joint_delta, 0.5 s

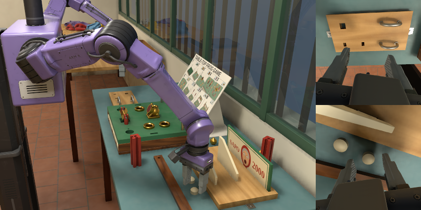R joints 119 38 5 83 -25 -44 -22, 509 -446 32, 0 0 -100, 52 -85 0, 52. L joints 166 56 -4 122 -50 -68 36, 401 370 172, 0 0 -100, -20 -98 0, 69. Torso joints 786. Base. Camera 193 -1231 653, 22 90 -38, 97 -24 0

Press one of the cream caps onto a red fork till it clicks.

R463497512481500517493500 L499500500500500500500500 B500500500
